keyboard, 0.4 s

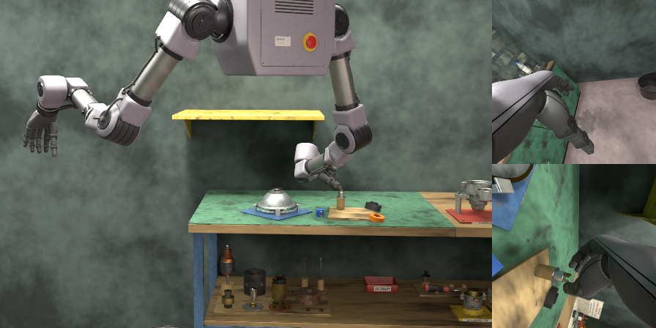R 335 433 2341, 77 63 11, -14 1 99, 30, tips 15 24 125, 22 69 125, 5 69 125, -12 41 62, -27 39 56. L -613 257 1984, 0 100 0, 57 0 -82, 96, tips 15 12 123, 26 -105 124, 5 -106 125, -16 -106 122, -40 -102 103. Base. Camera 530, 0 15 99, 100 0 0

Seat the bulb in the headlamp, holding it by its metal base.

R> d7 r13 w1 k2 e5 j26 z23 thumb 0 -12 0 index 1 11 0 middle 0 10 0 ring 0 -1 3 little 0 -1 2
